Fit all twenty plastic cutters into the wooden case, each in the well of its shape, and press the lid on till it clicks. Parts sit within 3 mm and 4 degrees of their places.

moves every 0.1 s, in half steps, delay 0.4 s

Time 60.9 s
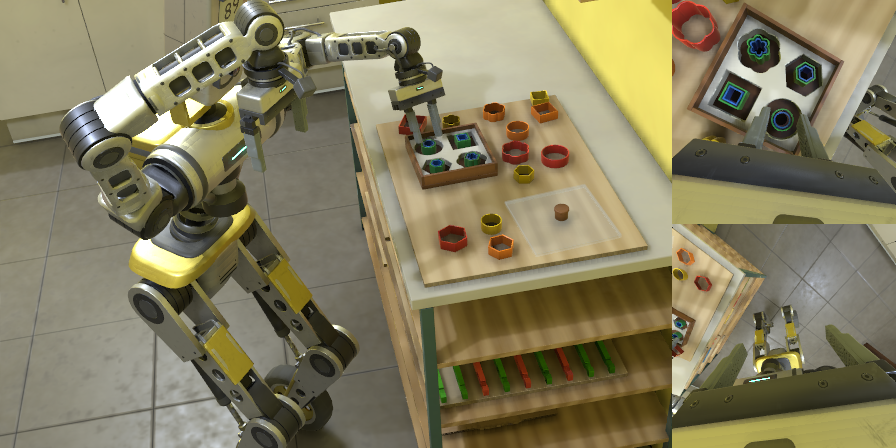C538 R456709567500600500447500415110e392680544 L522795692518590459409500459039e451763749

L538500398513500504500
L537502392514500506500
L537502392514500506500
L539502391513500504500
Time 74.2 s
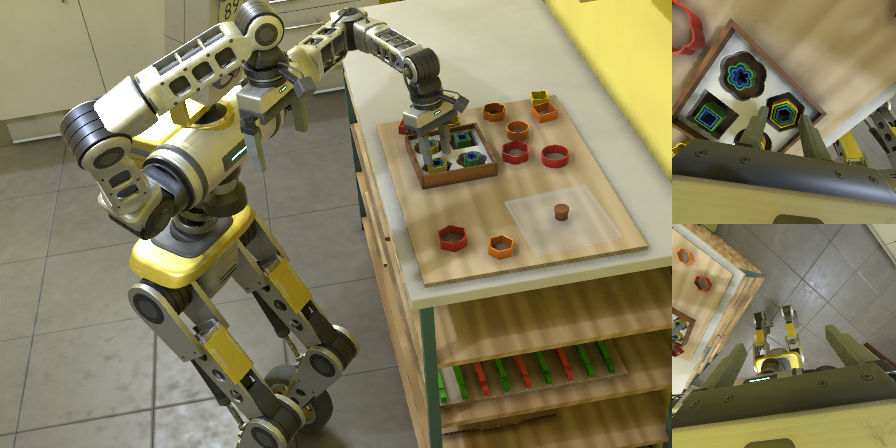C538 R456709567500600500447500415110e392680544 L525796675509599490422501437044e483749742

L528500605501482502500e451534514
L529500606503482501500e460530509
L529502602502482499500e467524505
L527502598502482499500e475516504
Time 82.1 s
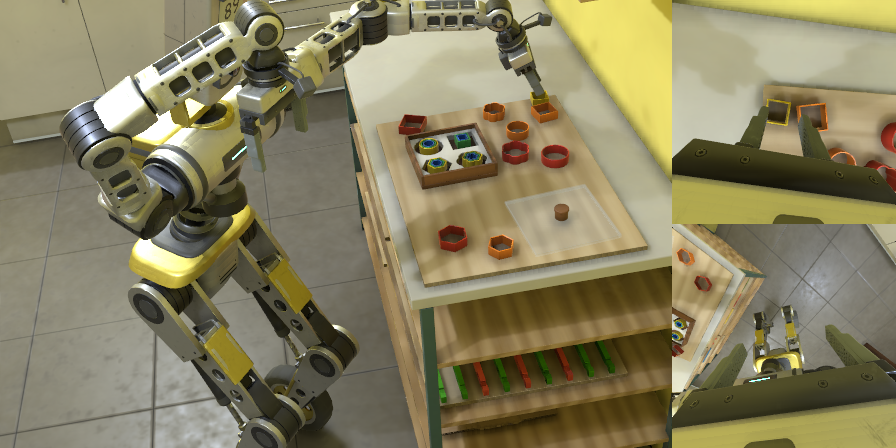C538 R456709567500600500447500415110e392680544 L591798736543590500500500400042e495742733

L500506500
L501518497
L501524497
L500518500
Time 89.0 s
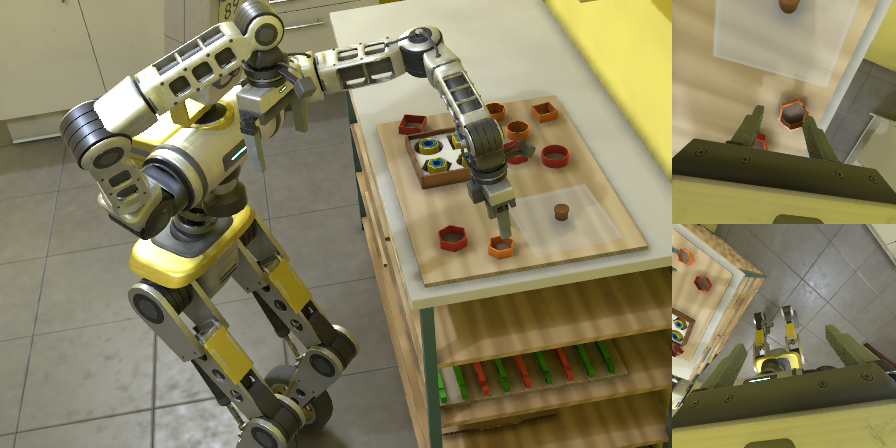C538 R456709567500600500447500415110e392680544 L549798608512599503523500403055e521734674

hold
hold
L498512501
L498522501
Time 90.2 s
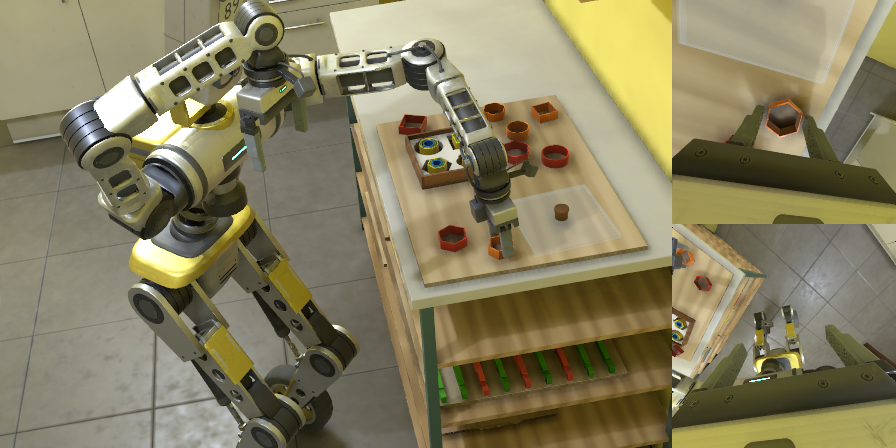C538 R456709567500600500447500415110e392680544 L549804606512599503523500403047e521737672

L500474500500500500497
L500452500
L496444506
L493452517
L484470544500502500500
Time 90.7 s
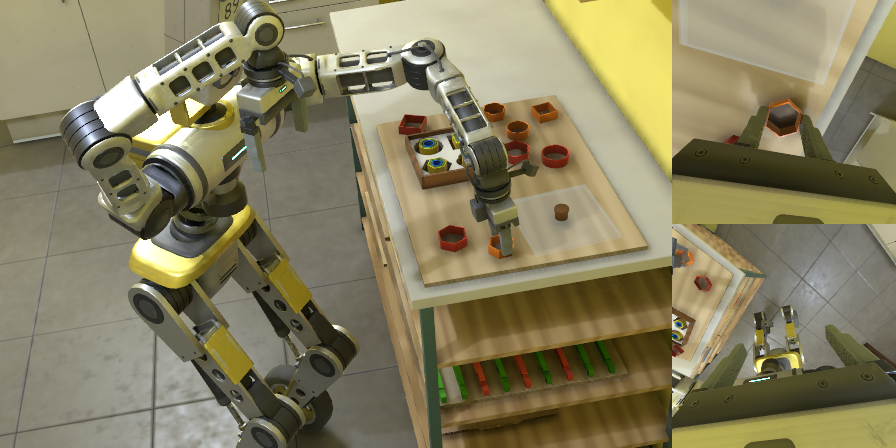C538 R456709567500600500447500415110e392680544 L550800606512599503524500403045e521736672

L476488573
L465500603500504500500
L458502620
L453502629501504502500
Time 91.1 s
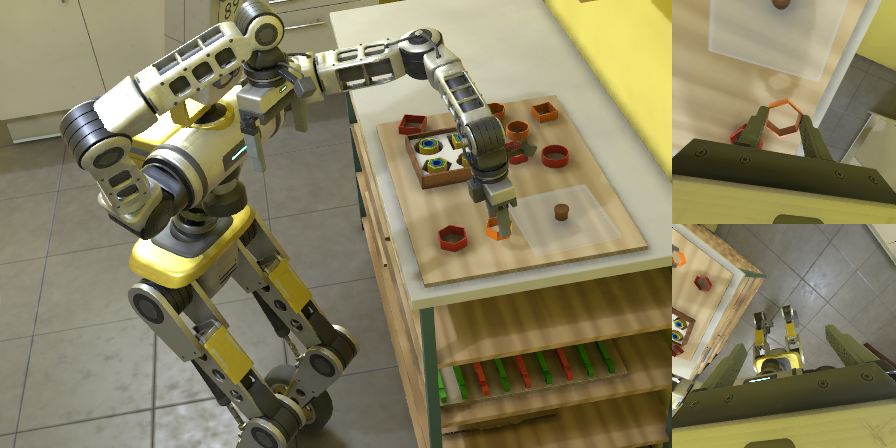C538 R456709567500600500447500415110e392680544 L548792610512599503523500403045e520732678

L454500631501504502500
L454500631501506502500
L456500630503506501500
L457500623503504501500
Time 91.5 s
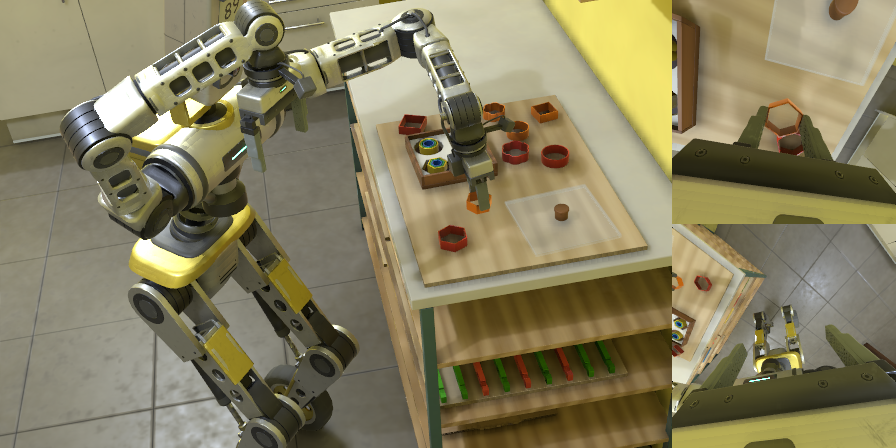C538 R456709567500600500447500415110e392680544 L539792634513599502520499402045e516733703

L461502609501504502500
L471510584
L481516556
L490512530
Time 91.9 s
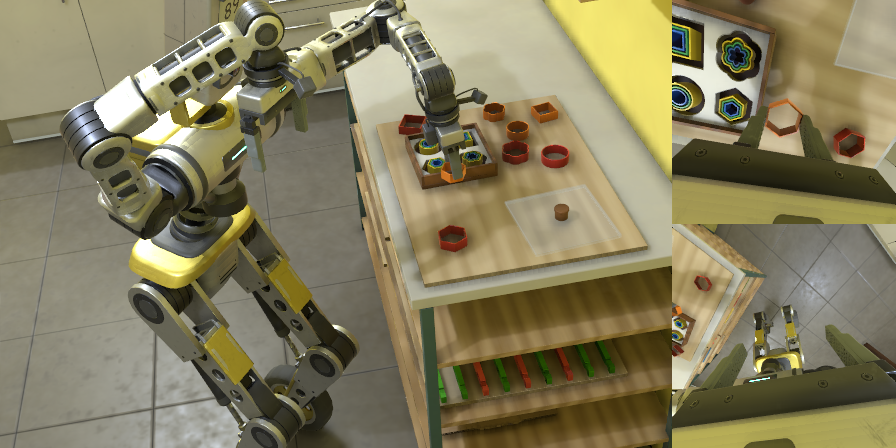C538 R456709567500600500447500415110e392680544 L528792664512599502516500401045e500739729

L496504511502500499500
L500500500
hold
L500502500
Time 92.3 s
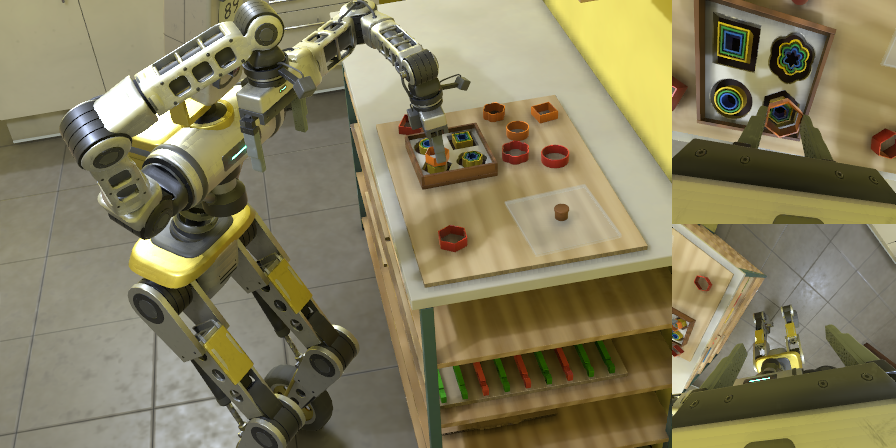C538 R456709567500600500447500415110e392680544 L525794675512599501516499401045e488744739

L500508500
L500516500500502500500
L502524499
L502530499
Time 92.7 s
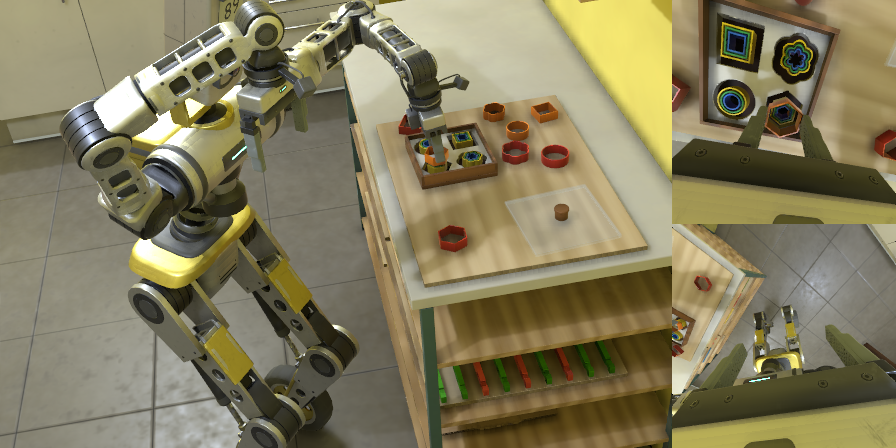C538 R456709567500600500447500415110e392680544 L525794675513599502515500401045e488744739

L500526500
L500518500
L500510500
hold
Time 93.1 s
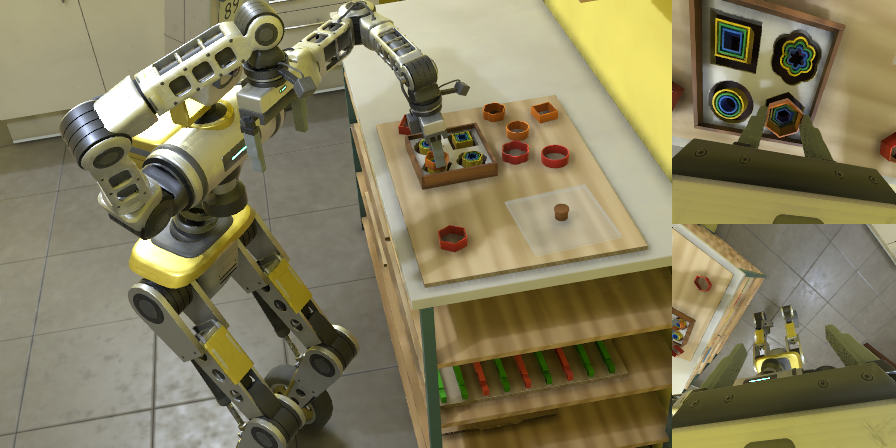C538 R456709567500600500447500415110e392680544 L525799675513599502515500401045e488744739

hold
hold
L500498500499500498506
hold
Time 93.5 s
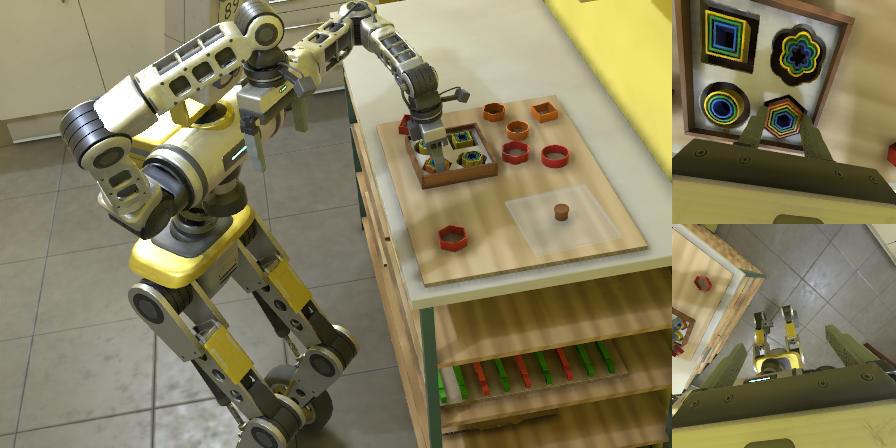C538 R456709567500600500447500415110e392680544 L525801675513599502515500401045e488744739

L500500500500500500500
hold
L500490500
L500470500
L502464504
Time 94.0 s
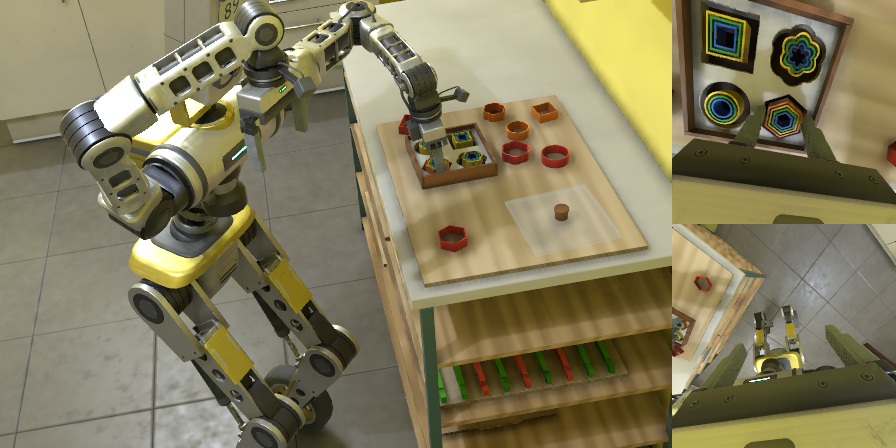C538 R456709567500600500447500415110e392680544 L525801675513599502515500401051e488744739

L505476509
L516490523500498500500
L533496544
L549500567500496500508e471516514
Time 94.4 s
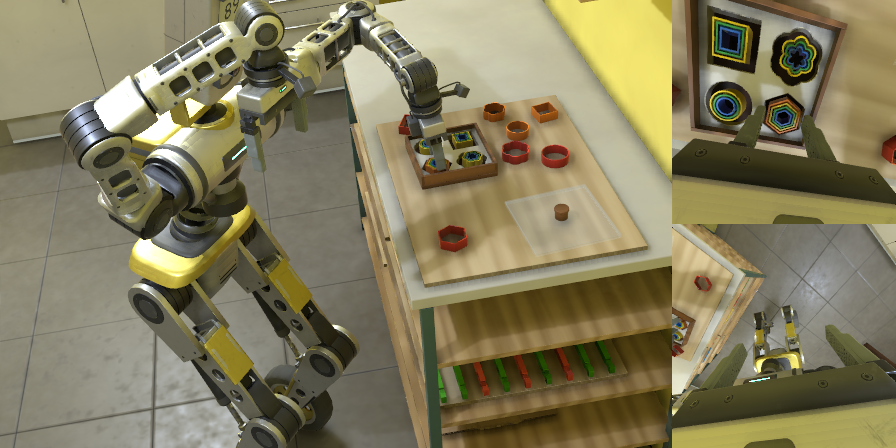C538 R456709567500600500447500415110e392680544 L525796675513599502514500401051e488744739

L563500585500494500500e470518515
L570500595500494500500e477512512
L572500598502494499500e486504507
L573502600503496501500e496502502
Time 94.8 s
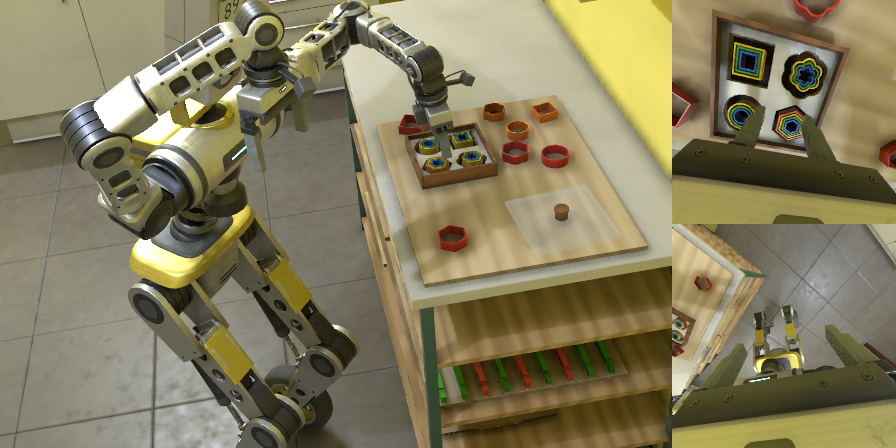C538 R456709567500600500447500416110e392680544 L531795684513599502516500401059e483746742

L575500599500496500500e505498497
L572500594500494500500e513498491
L567500587502494499500e521492489
L555508573502496499500
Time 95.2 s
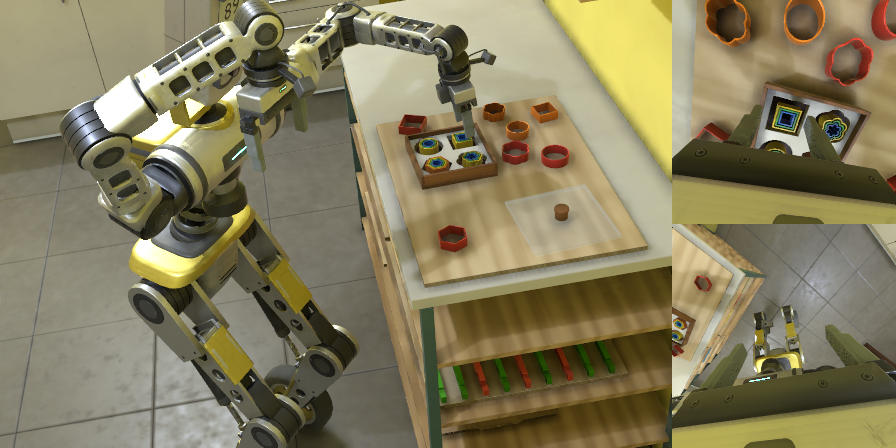C538 R456709567500600500447500415110e392680544 L548795707512599502520500402059e480747744

L539524554
L524526530502498499500
L511514512
hold
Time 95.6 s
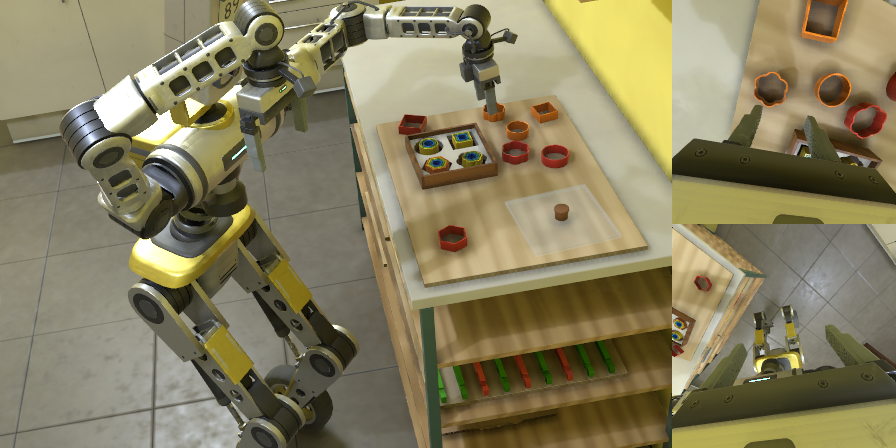C538 R456709567500600500447500415110e392680544 L561796725511599502524499403059e484746742

L500500500
hold
L500508500
L499518498500502500500
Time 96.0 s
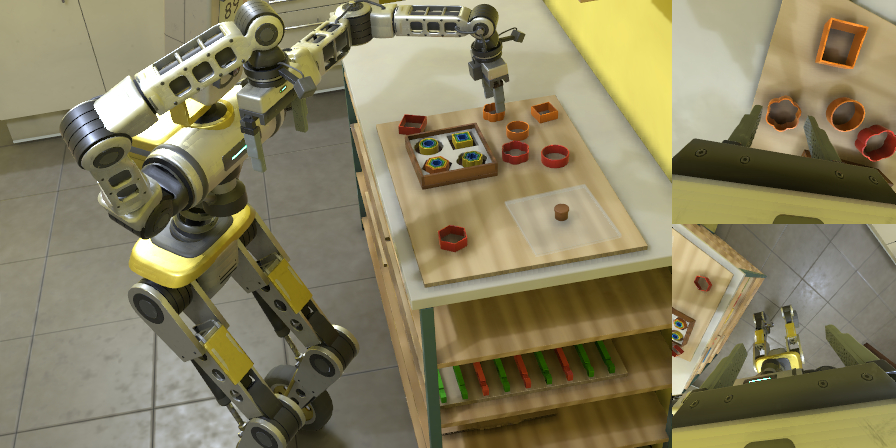C538 R456709567500600500447500415110e392680544 L563799727512599503525500403059e486745741

L499524498
L500518500
L500510500
L500504500
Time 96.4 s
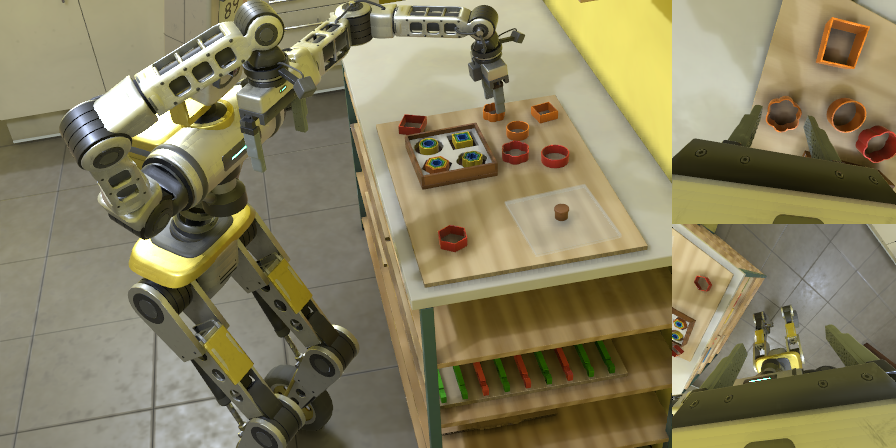C538 R456709567500600500447500415110e392680544 L563802727512599503524500403059e486745741

L500502500500500500488
hold
hold
hold
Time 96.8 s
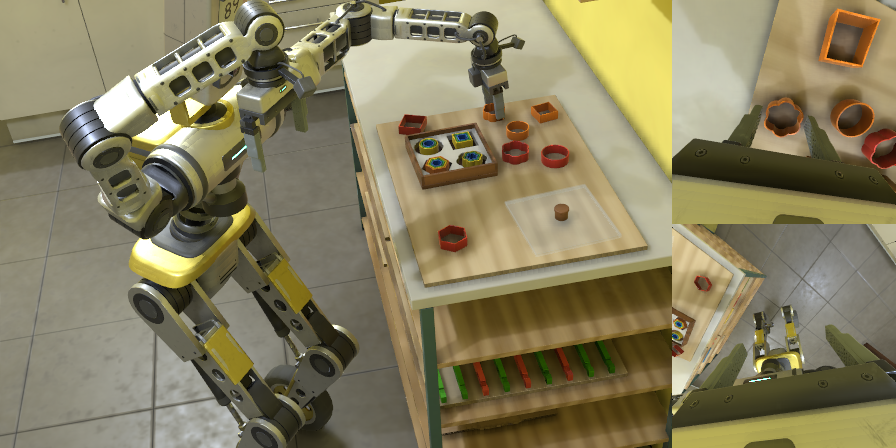C538 R456709567500600500447500415110e392680544 L563804727512599503524500403058e486745741

L500486500500500500497
L500462500
L498446496
L497444490
L491460473
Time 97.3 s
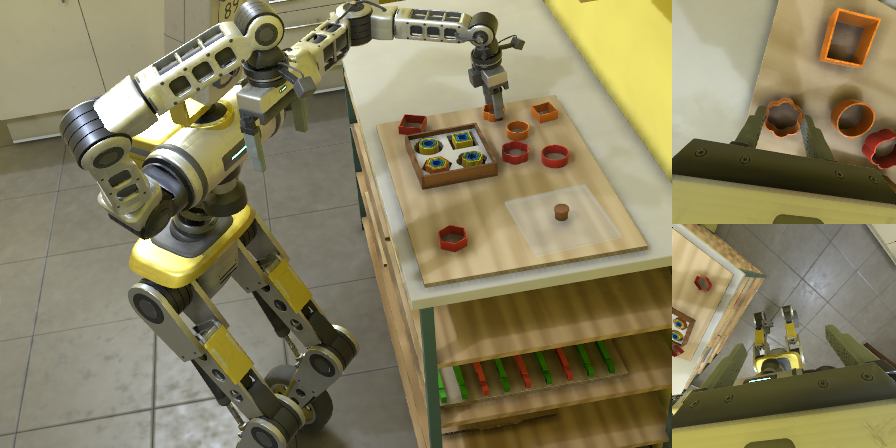C538 R456709567500600500447500415110e392680544 L563803727512599503524500403049e486745741

L480482447500502500500
L469496421500504500500
L460500399500506500500
L456500386500508500500
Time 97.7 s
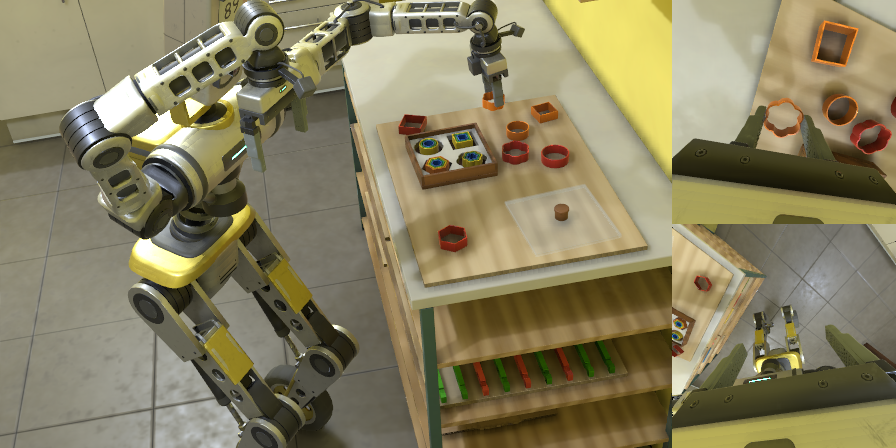C538 R456709567500600500447500415110e392680544 L562793726512599503524500403049e486745741

L454502382
L457502387498506501500
L460500395498506501500
L467504412498506501500
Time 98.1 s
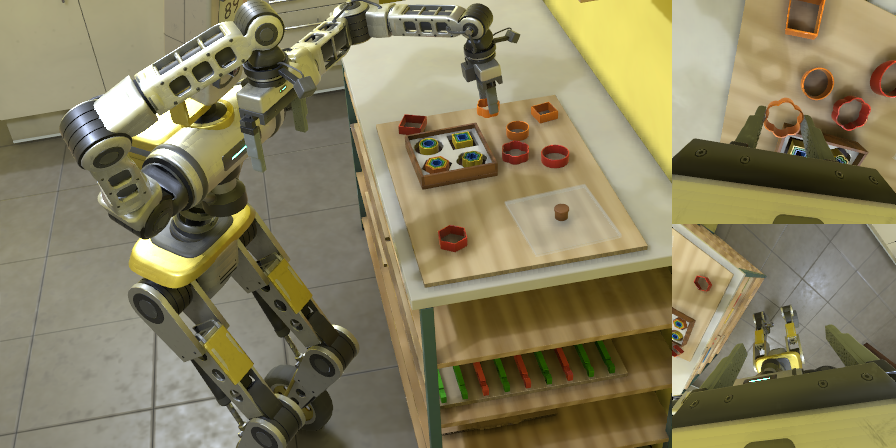C538 R456709567500600500447500415110e392680544 L554792704513599503520501402049e486744740

L475512437
L486514462
L495508485
hold
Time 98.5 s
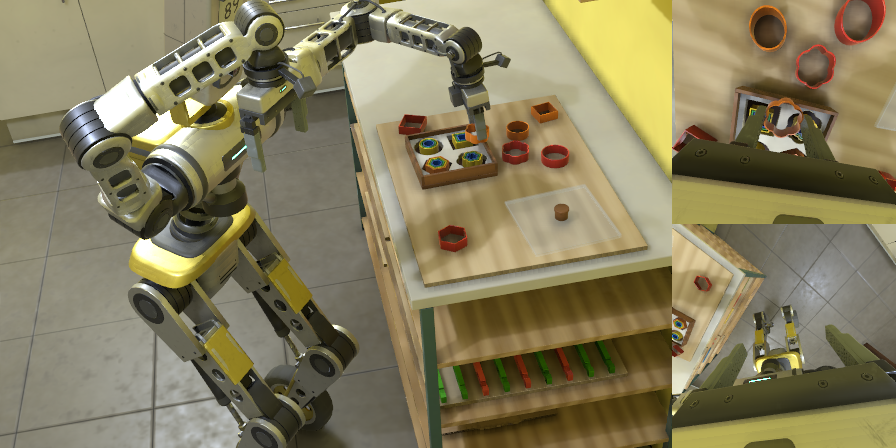C538 R456709567500600500447500415110e392680544 L547792684513599502516500401049e492742736

hold
L501508502500502500500
L500516500501502497500
L500524500
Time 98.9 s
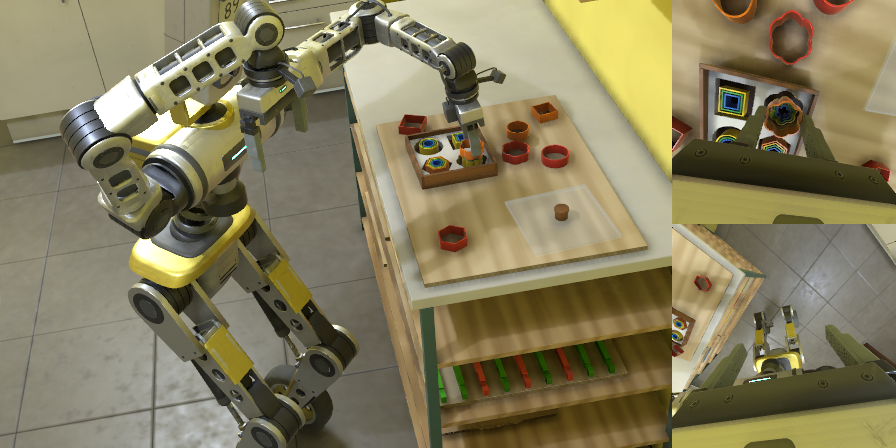C538 R456709567500600500447500415110e392680544 L544794677512599502515500401049e494742734

L500528500
L501526502
L500518500
L500510500
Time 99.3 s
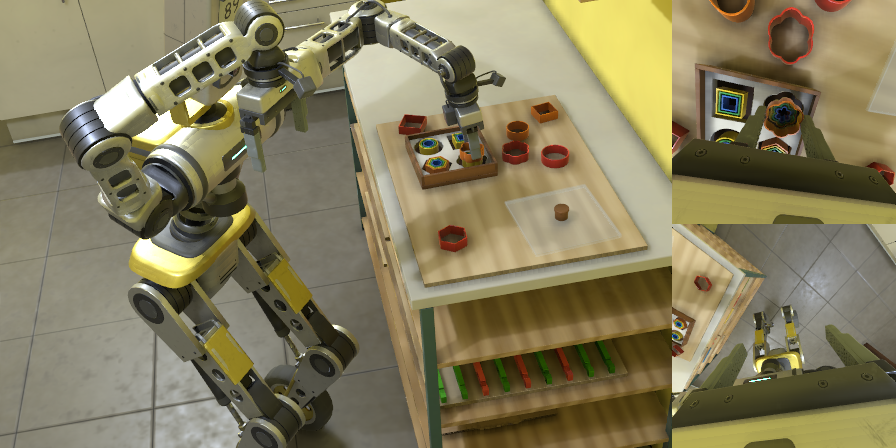C538 R456709567500600500447500415110e392680544 L544797677514599502514500401049e494742735

hold
L500500500
hold
L500500500500500500504
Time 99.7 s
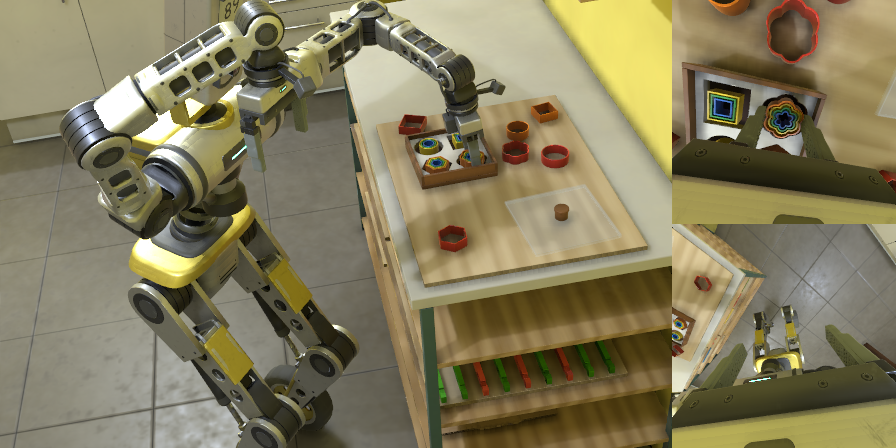C538 R456709567500600500447500415110e392680544 L544801678514599502515500401049e494743735

hold
hold
hold
L500496500
L500480500
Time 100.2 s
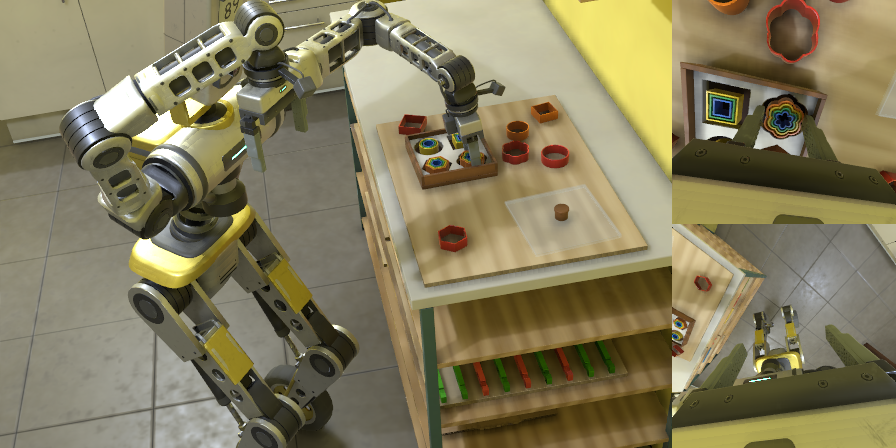C538 R456709567500600500447500415110e392680544 L544801678514599502515500401053e494743735

L501464502
L504468504
L512484510500498500500
L531496527501496497500
L553498547501496497500
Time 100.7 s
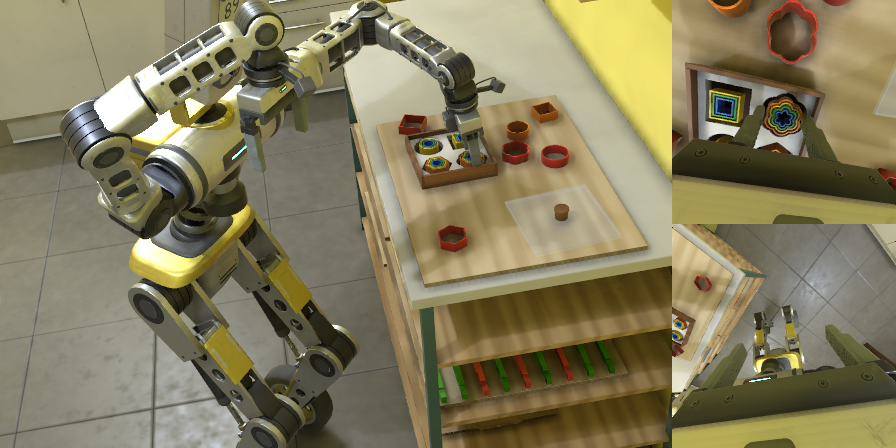C538 R456709567500600500447500415110e392680544 L544796678514599502514500401053e494742735

L571500565500494496500
L583500577502492495500
L589500583502492495500
L592498584501494493500
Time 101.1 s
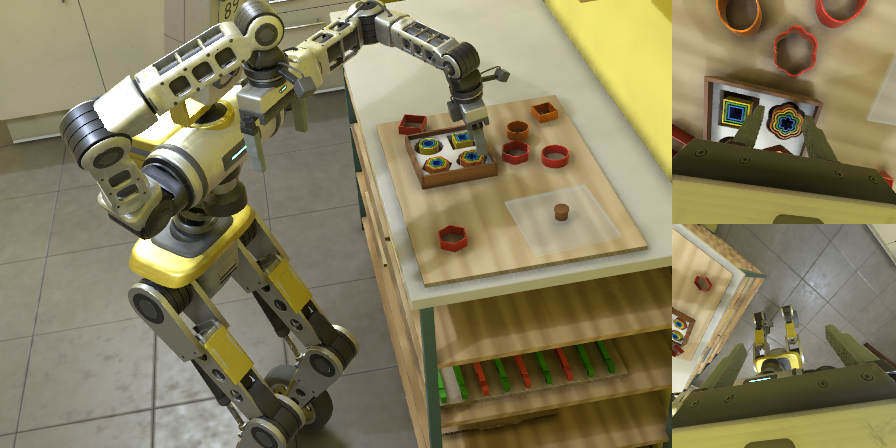C538 R456709567500600500447500415110e392680544 L552795685515599503517500401053e494742735

L593498583503492492500
L592498581503492492500
Re500500500 L585500576502492495500e537488461
L577502569502494495500
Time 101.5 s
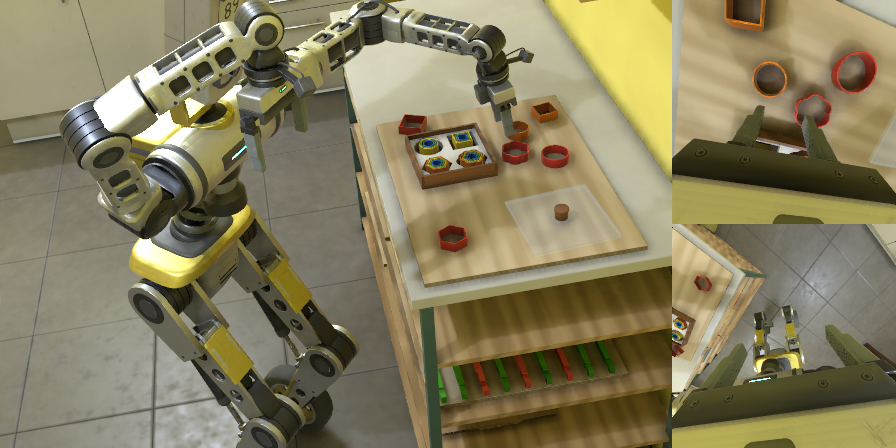C538 R456709567500600500447500415110e392680544 L571795703519598504522500403053e496742733

L560512553502496495500
L540528536502496495500
L521522519
L507508505
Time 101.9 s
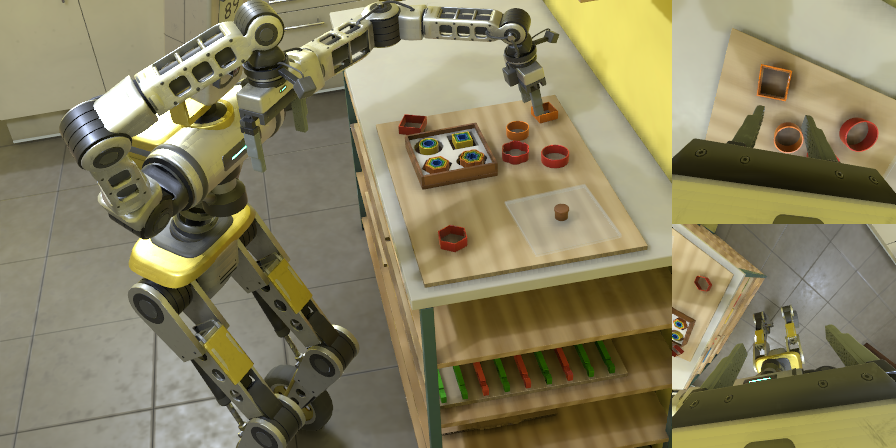C538 R456709567500600500447500415110e392680544 L587795717521598506527500404053e504740725

hold
hold
hold
hold
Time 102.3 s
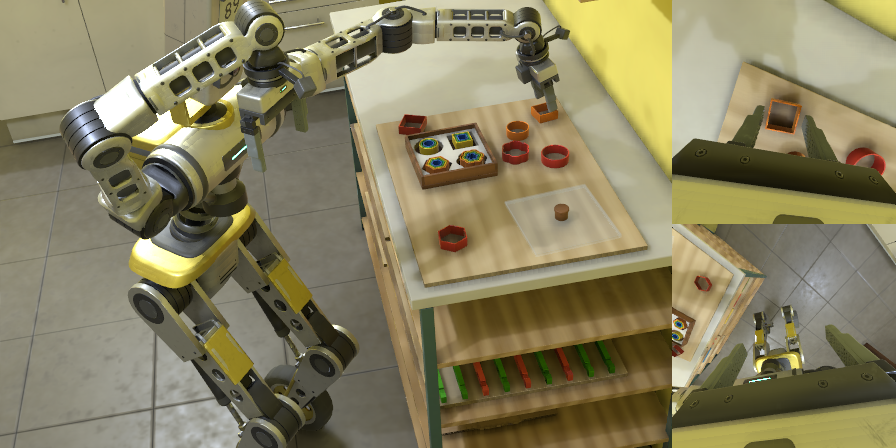C538 R456709567500600500447500415110e392680544 L592799722523597507529500404053e507742721

L500514500
L500524500
L502524499
L502514499
L500506500
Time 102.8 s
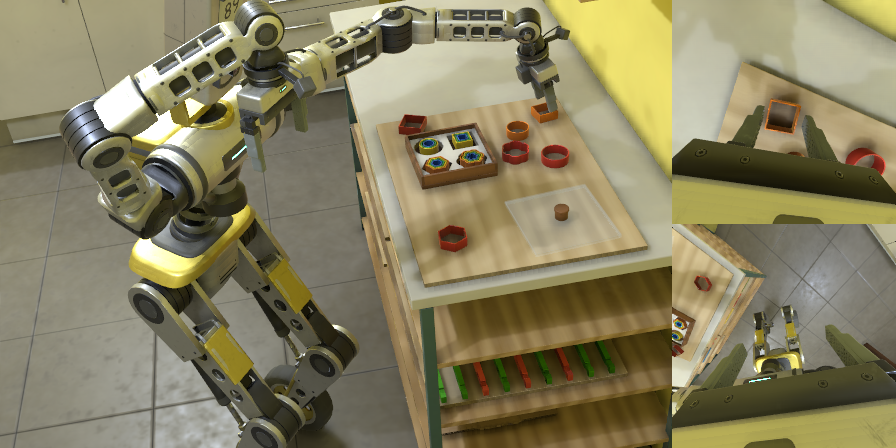C538 R456709567500600500447500415110e392680544 L592800722524597507529500404053e507742721

L498502501500500500490
hold
hold
hold
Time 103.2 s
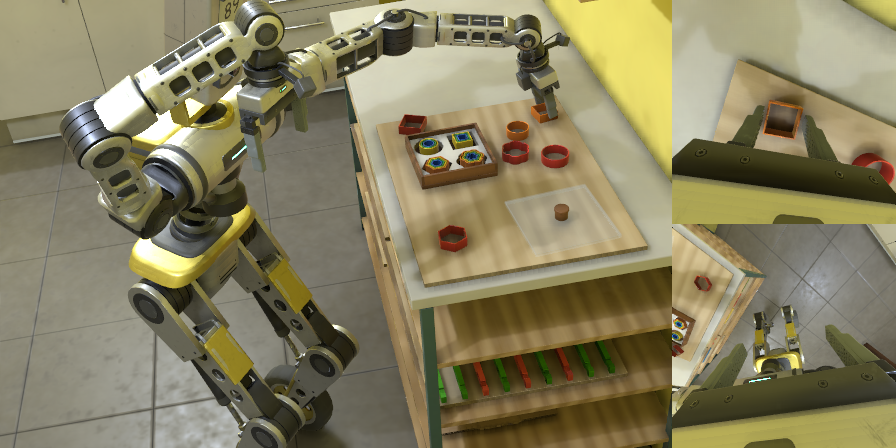C538 R456709567500600500447500415110e392680544 L592803722524597507529500404053e507743721

L500496500
L500476500500500500497
L500452500
L494442496500502500500
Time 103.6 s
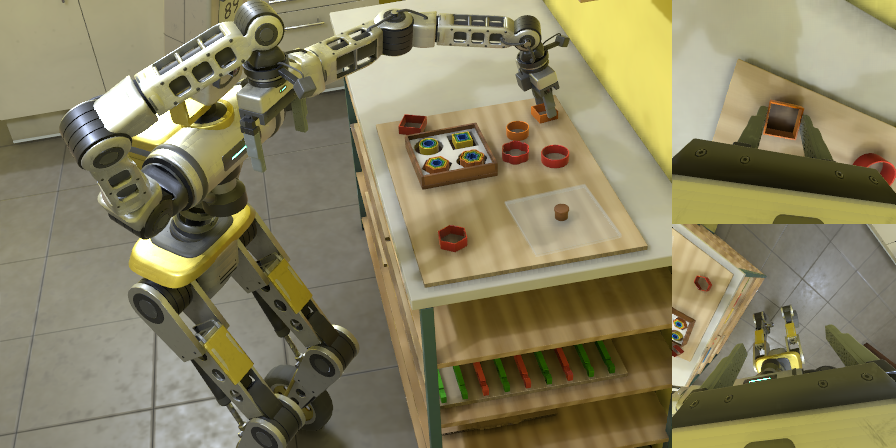C538 R456709567500600500447500415110e392680544 L592803722524597507529500404045e507743721

L485450492
L461470481500502500500
L435490468500504500500
L409500457500508500500
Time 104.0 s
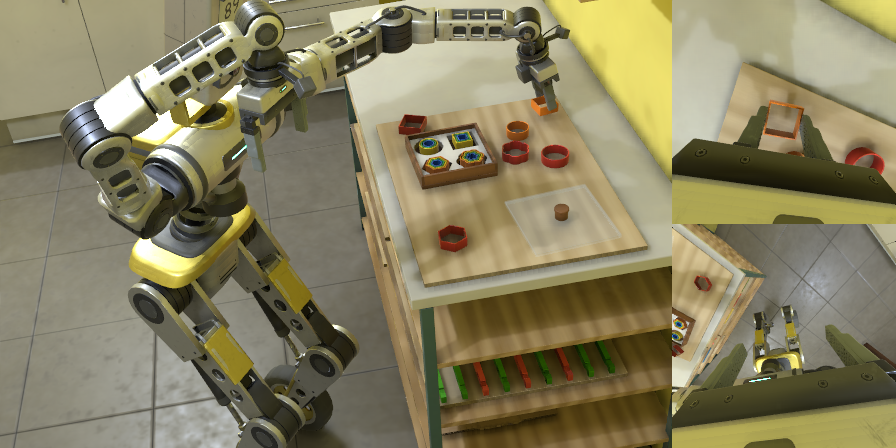C538 R456709567500600500447500415110e392680544 L591794721524597507528500404045e506741722

L393502449501510502500
L384500444499510503500
L381500441498508501500
L386502443498508501500
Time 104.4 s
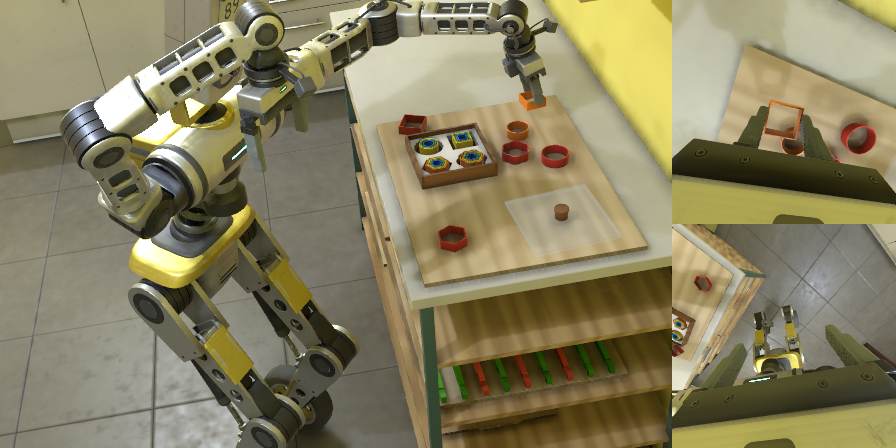C538 R456709567500600500447500415110e392680544 L576791714524597506524500403045e496741733

L396504449499508503500e452516524
L419508460499508503500e466516517
L444514472
L470514486
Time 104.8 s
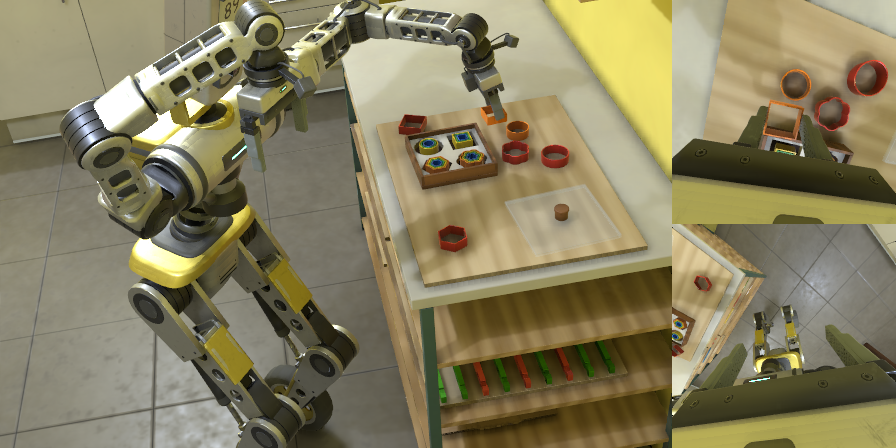C538 R456709567500600500447500415110e392680544 L554791703525597505519500402045e483745742

hold
hold
L500500500
hold
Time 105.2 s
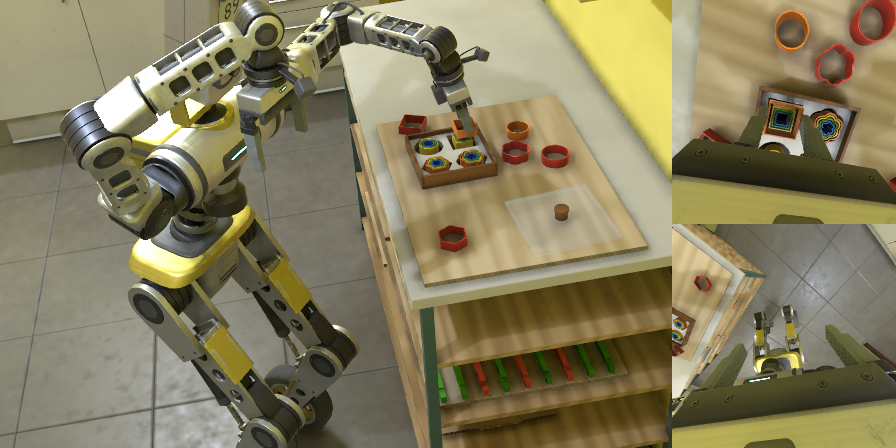C538 R456709567500600500447500415110e392680544 L542793697525597504515500401045e477747745

L500506500
L498516501501500497500
L498526501
L500530500
L500526500
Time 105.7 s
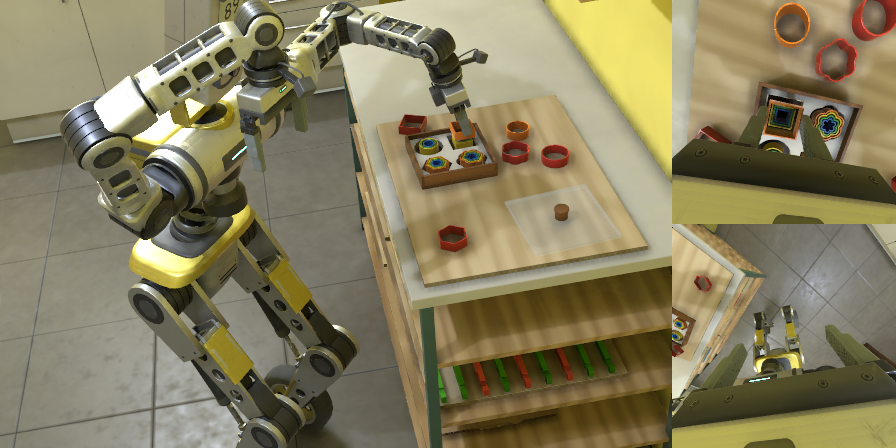C538 R456709567500600500447500415110e392680544 L542794697524597504515500401045e477747745

L500518500
L500510500
hold
hold
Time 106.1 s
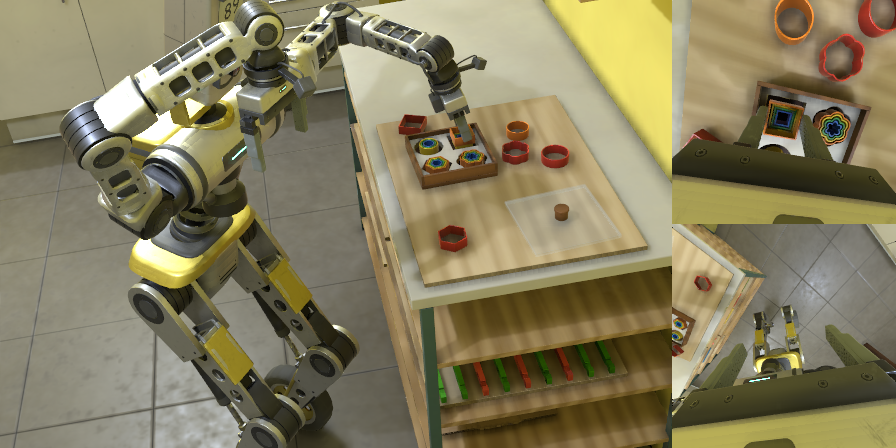C538 R456709567500600500447500415110e392680544 L542800697525597504515500401045e476747745

hold
L500500500499500498506
hold
hold
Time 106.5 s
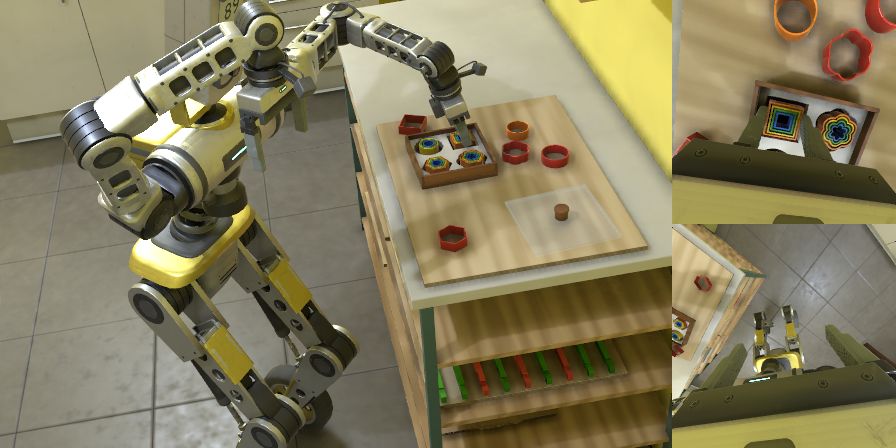C538 R456709567500600500447500415110e392680544 L542801697525597504515500401045e476747745

hold
L500490500
L500472500
L502464499501502502500
L505476502501504502500
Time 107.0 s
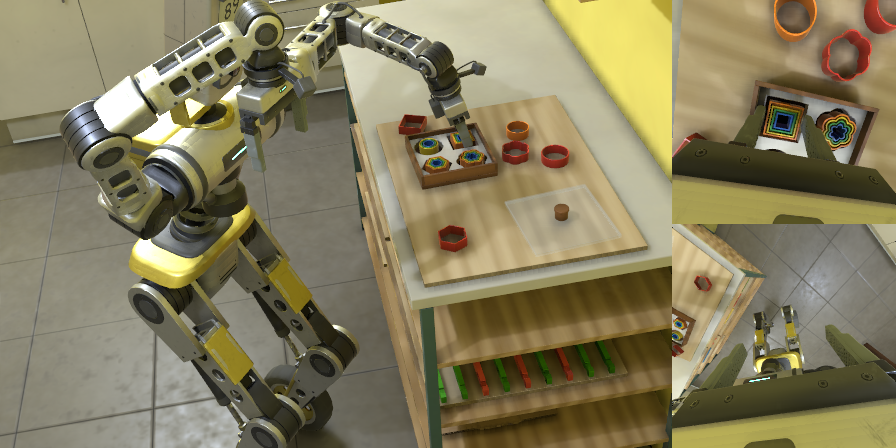C538 R456709567500600500447500415110e392680544 L542801697526596504515500401051e476747746

L521490505499510503500
L544498511500520504500
L566500516500532509509
L584500520501540511500
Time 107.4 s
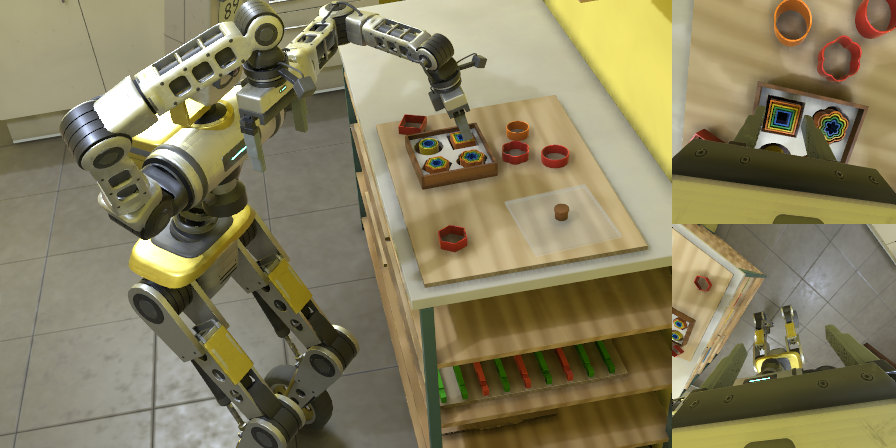C538 R456709567500600500447500415110e392680544 L542795697525597504514500401051e477747745

L594500522501544511500
L591502521503544510500
L576508518502536508500
L556522514503526505500
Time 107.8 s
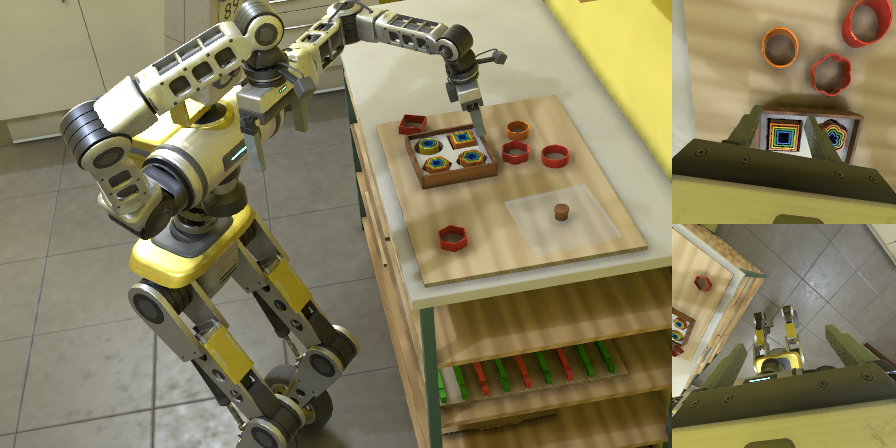C538 R456709567500600500447500415110e392680544 L555795700520598499493500400060e484745741

L534528510504516503500
L513518504503508501500
hold
hold
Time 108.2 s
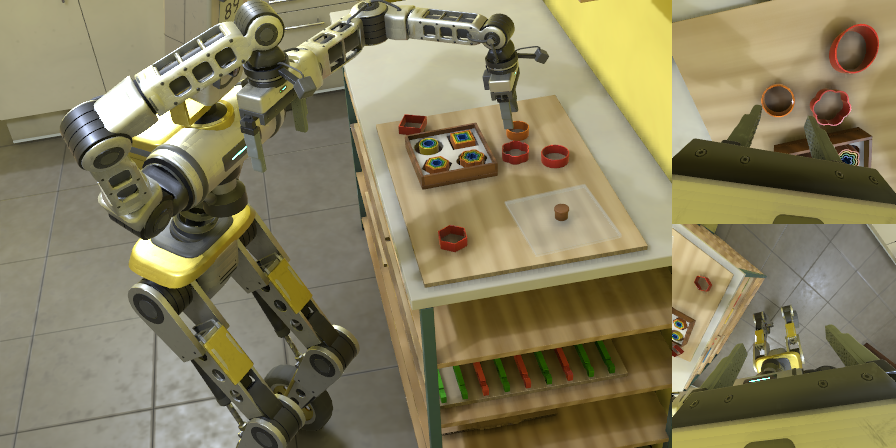C538 R456709567500600500447500415110e392680544 L571797704512599495467500406060e497742732

hold
L501512502
L501522502
L500522500
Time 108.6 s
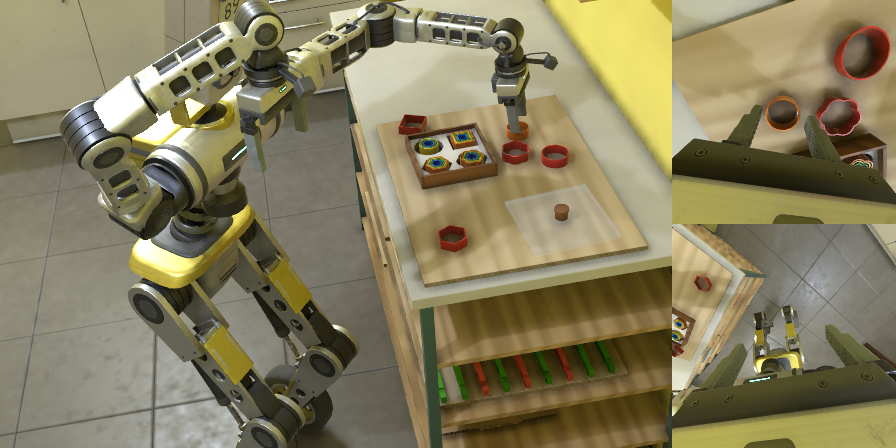C538 R456709567500600500447500415110e392680544 L573799705511599496463500407060e499742731

L500514500
L500508500
L502502499498500501488e499494498
Le500492500
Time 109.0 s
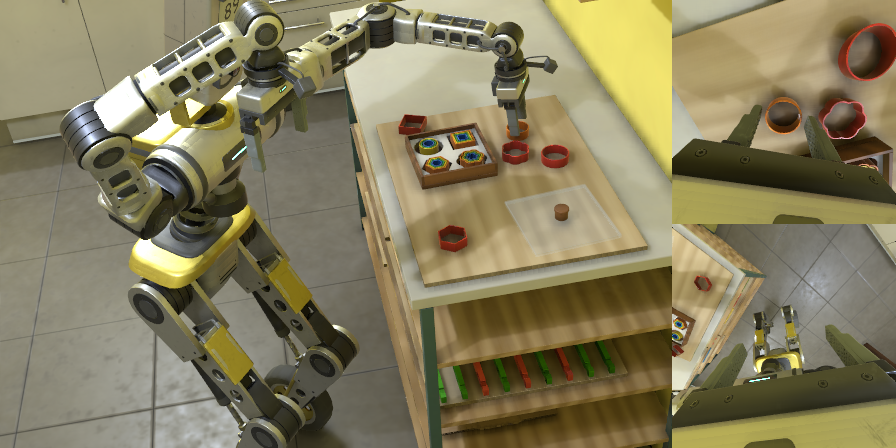C538 R456709567500600500447500415110e392680544 L573803705511599496464501407060e499743731

L500500500500500500500
hold
L500496500
L500476500
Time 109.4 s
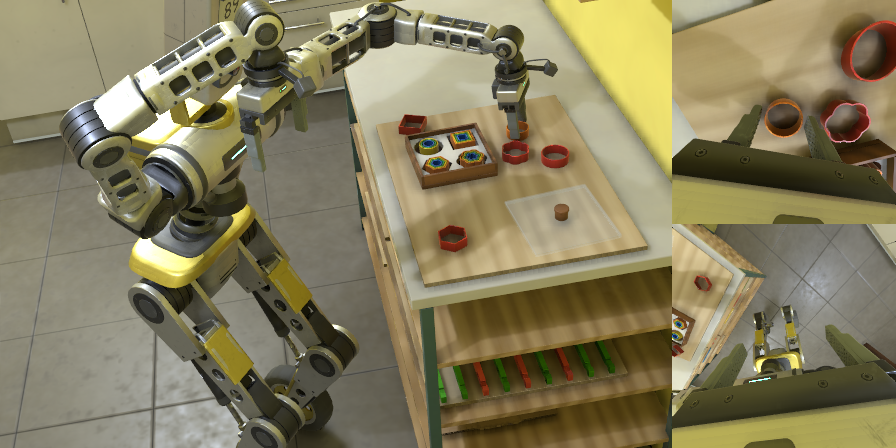C538 R456709567500600500447500415110e392679544 L573804705511599495464500407050e499742730

L500452500
L493444499
L483450497500502500500
L458470492500506500500
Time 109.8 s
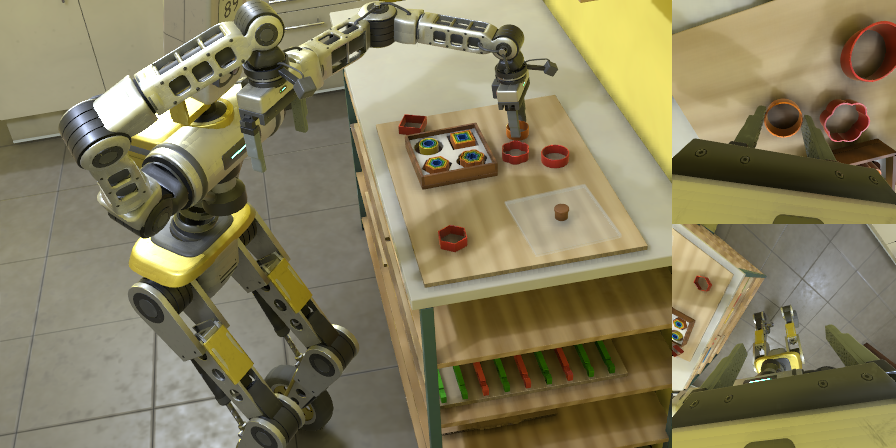C538 R456709567500600500447500415110e392679544 L573802705511599496464500407050e499742730

L431490483500510500500
L404500479500514500500
L387500476500516500500e430524547
L379500474498518501500e425530542
